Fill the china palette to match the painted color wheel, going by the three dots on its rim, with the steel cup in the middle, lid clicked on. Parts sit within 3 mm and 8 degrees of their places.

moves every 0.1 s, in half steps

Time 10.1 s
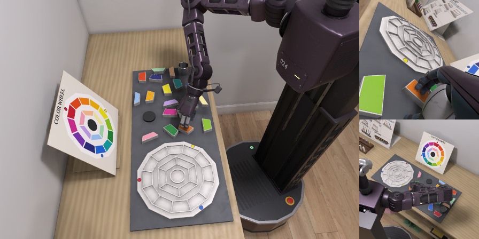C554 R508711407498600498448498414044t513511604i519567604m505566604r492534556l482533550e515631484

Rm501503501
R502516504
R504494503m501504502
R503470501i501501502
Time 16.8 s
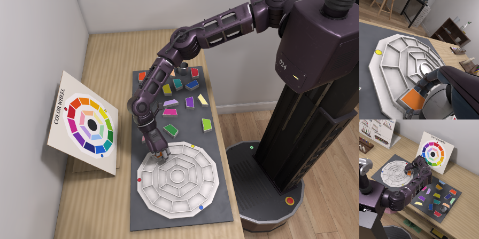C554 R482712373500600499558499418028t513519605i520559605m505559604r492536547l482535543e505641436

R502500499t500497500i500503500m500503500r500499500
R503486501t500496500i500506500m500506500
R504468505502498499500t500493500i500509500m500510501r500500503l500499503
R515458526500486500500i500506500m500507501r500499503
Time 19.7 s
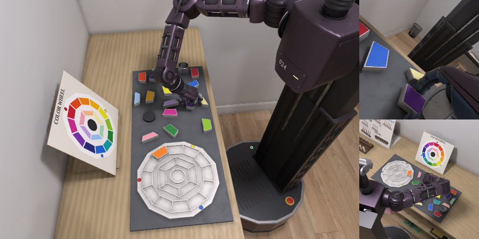C554 R509714433500600500600500504039t512513605i520565605m505565605r492534556l482533550e508628474

Rt500512500i500488500m500488500
Rt501504499i499498499m500498499
Rt501508498i499498499m500498499r499500498l500500499
Rt501513497i499496499m499496498l501500498
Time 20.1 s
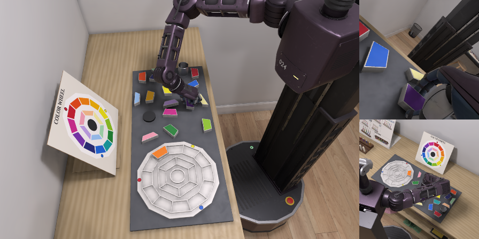C554 R509714433500600500600500504029t513519604i520560605m506560605r492534555l482533550e508628474

Rt501513497i499494499r500500497
Rt501513497i499492499m500493498l501500498
R504492498m500492498r500500498l501500498
R504468498r500500498
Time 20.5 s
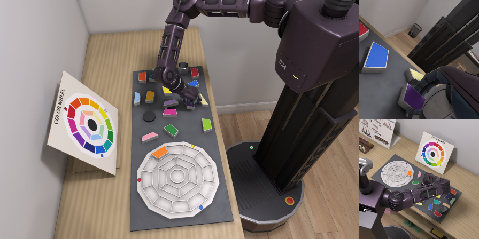C554 R510713433500600500600500504027t513520604i520560605m505559605r492534552l483533547e508628474

R501446493500502500500r500500498l500500498
R493444468500516500500e496470500
R487460435500534500500t500513497m500494498r500500498l500500498
R478478399500554500500
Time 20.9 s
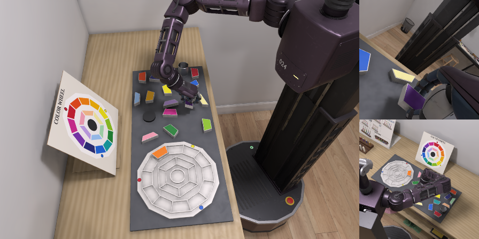C554 R508704427500600500600500494027t513520604i520559605m505559605r492533550l482533545e508623474

R472490378501568502500
R471496365502576504500r500501498l500501499e480510441
R471498361504578509500e479500433
R472496358510578515500e478484422
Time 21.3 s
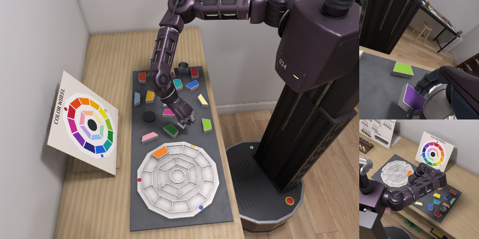C554 R502703400497600503583504444027t512520604i520559605m506559605r492534548l482534544e504624463

R472494358514578520500e477472402
R471490356518576520500
R471492356520576519500r499501499l500501499
R469492357520576515500
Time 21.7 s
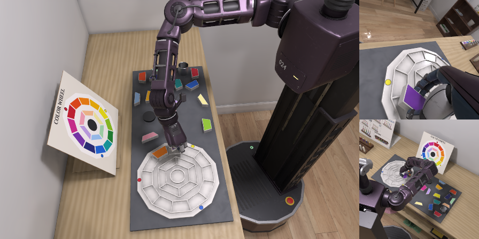C554 R496702373491598520544522413027t512520604i520559605m506559605r492535548l482535543e501618441

R469492357518578509500
R467496358502578504500
R467502363484578503500
R467506367471578505500e527568436
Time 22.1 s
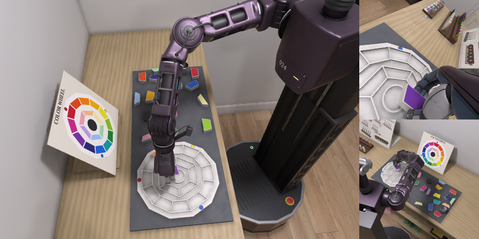C554 R490701346501598521495522402027t512520604i520559605m506559605r491535547l482535543e505618416

R470510373470574508500
R473522398469562510500e537560447
R483530424472544511500e534546455
R493524457480524510500
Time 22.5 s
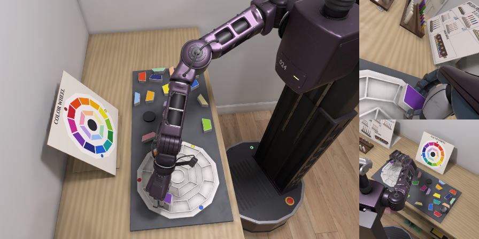C554 R486706327502600503459503409027t512520604i520559605m506559605r491535547l482535543e512630405

R498512481489510505500
hold
hold
hold
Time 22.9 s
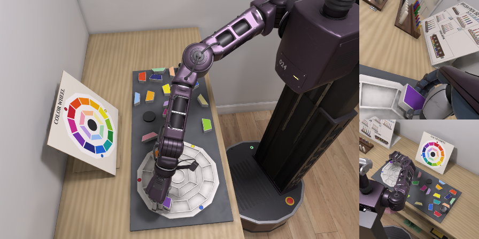C554 R485706326500600500457500410027t512520604i520559605m506559605r491535547l482535543e513632404

R503500501
hold
R501504502500502500500
R501508502500504500500
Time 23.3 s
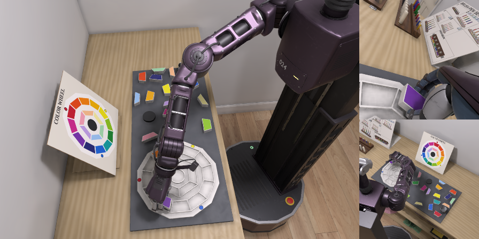C554 R485707326500600500457500410027t512520604i520559605m506559605r491535547l482535543e513632404

R502512504e503516505
R503510501
R501510502
R502512499
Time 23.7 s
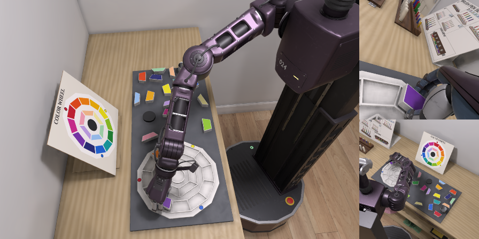C554 R485709327500600500456500410027t512520604i520559605m506559605r491535547l482535543e514635404

R502512499
R502512499e506518499
R503510501e504518505
hold
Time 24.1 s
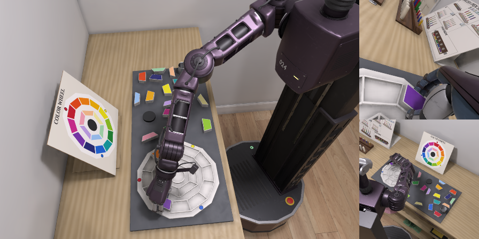C554 R485711327500600500456500410027t512520604i520559605m506559605r491535547l482535543e515638404

hold
hold
R502504499t501509498i500495499m499495499r500501500
Rt500503500i500499500m500499500r500501500
Rt500499500i500501500m500502500r500499500
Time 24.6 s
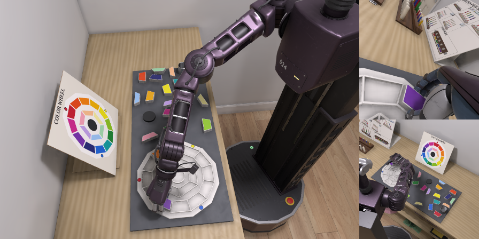C554 R485712327500600500456500410028t512519604i520559605m505559605r491536547l482535543e515638404

R503502501t500497500i500504500m500504500r500499500
R503486501t500495500i500506500m500506501e494498510
R500468504t501494500i500508500m500509501r500499502l500500502e485486519
R492460528500496500500i500505500m500505501r500499505l500499503
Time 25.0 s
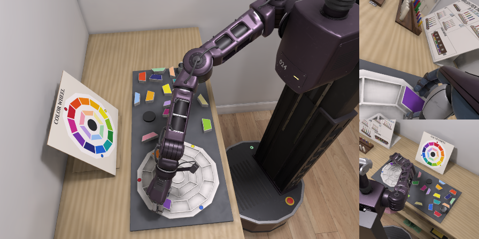C554 R485709327500600500456500410038t512514605i520565606m505565605r491534548l482535543e514637406

R481464562500492500500t501498500i500502500m500502500r500500504l501498505
R473478600500488500500m500499500r500500503
R469490626500486500500r500500502l500500502
R474496639500484500500l500500501e463478626
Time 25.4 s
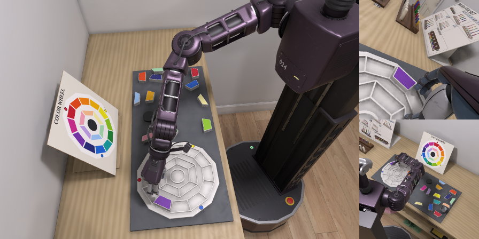C554 R480705343500600500462500408042t513512605i520567606m505567605r492534552l482533548e505633423

R482498642500482500500r500500502l500500501
R491498642502482499500
R500500642502482499500r500500502l500500501
R509500642501482497500l500500501
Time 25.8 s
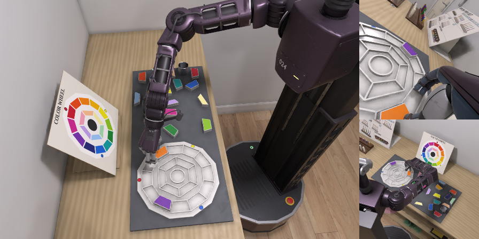C554 R477704370499600500473500404042t513512605i520567606m505566605r492534554l482533549e502629448

R516500643499482498500e521490627
R526500641499482498500e531488625
R534500639502482499500
R544500637502482499500
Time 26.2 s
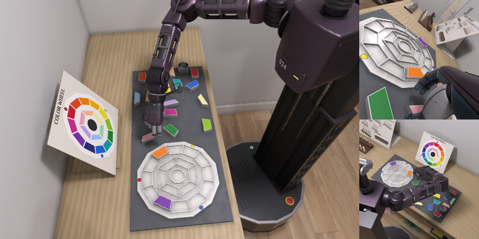C554 R481705397499600500484499401042t513512605i520567606m505566605r492534555l482533550e507627472

R546502629502484499500
R542516606500486500500
R535528577502490499500
R521526539
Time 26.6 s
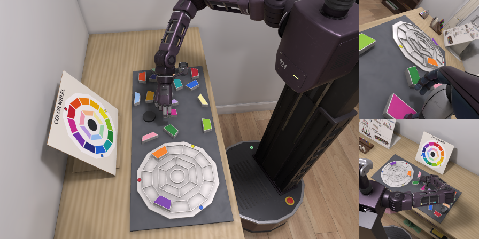C554 R488706417499600500493500400042t513512605i520567606m505566605r492534555l482533550e517628489

R509512514
R503502501
R502500499500500500500
hold
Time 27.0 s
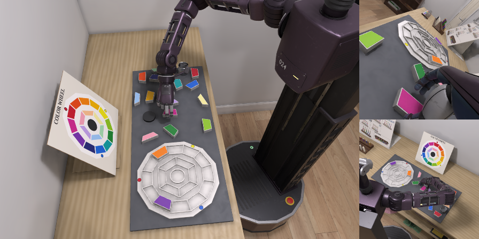C554 R489709420500600500494500400042t513512605i520567606m505566605r492534555l482533550e518628490

hold
hold
R502516499
R499532498
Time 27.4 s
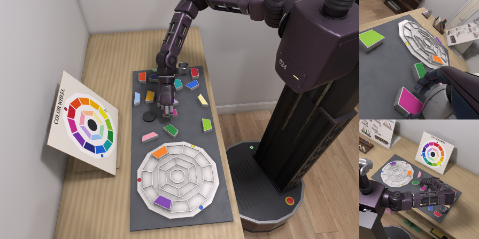C554 R489711420500600500494500400042t513512605i520567606m505566605r492534555l482533550e518629490

R501530497
R501514497
hold
hold
hold
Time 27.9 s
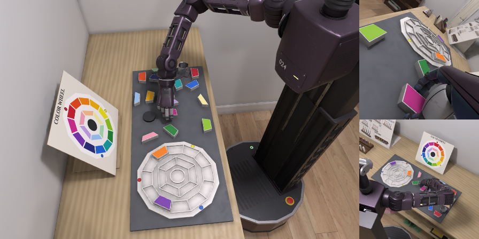C554 R489714420500600500494500400042t513512605i520567606m505566605r492534555l482533550e517631488

hold
Rt500512500i500488500m500488500
Rt500504500i500498500m500498500
Rt500504500i500496500m500496500
Rt500501499i500498499m500498499
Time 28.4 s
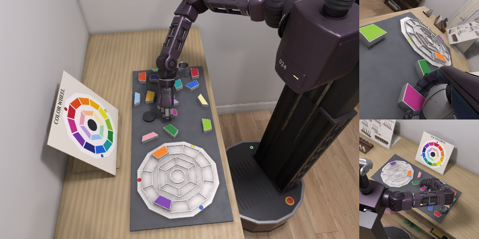C554 R489714420500600500494500400032t513517605i520562606m505562606r492534555l482533550e518631488

Rt500507499i500493499m500494499
Rt501512497i499492498m500493498r500500498l500500498
Rt501515497i499492499m500493498l501500498
Rr500500497
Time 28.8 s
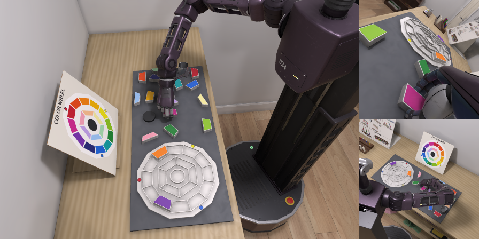C554 R489714420500600500494500400027t513519604i520559605m506559605r492534554l482533548e518631488

R502498499l501501498
R502496499r500500498
R502482499r500500498l500500498
R501456497
